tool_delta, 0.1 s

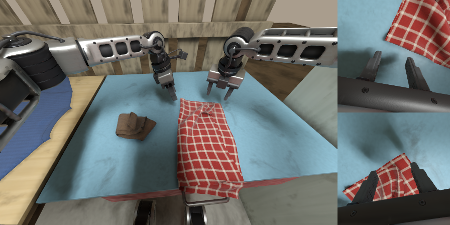R 206 300 398, 7 98 20, 89 2 -46, 62. L 22 306 410, 35 94 -1, 6 -3 -100, 46. Base. Head 3 46. Camera 504, 0 72 70, 100 0 0

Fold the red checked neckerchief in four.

R501499501498492529499 L511498504499500504500 B500500500
